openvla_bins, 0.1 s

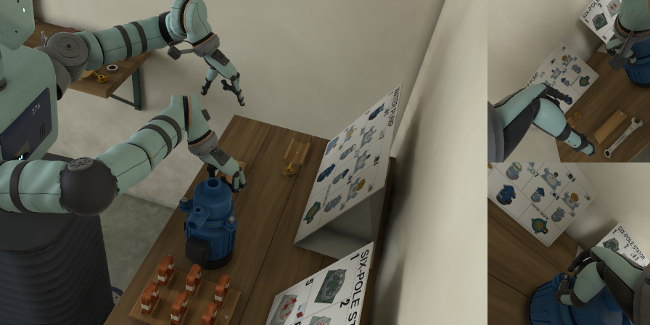R -41 58 1096, -8 74 66, 89 36 -29, 11, tips 14 23 91, 15 56 91, 6 37 65. L -49 -157 1172, -8 74 67, -93 -29 22, 60, tips 13 11 103, 12 -89 104, 5 -36 62. Base. Camera 938, 8 -74 -67

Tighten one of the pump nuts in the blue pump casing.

128 128 128 129 111 113 34 128 128 128 128 128 128 128 128 128 128 128 128 128 128 128 190 128 128 128 128 128 128 128 128 128 128 128 128
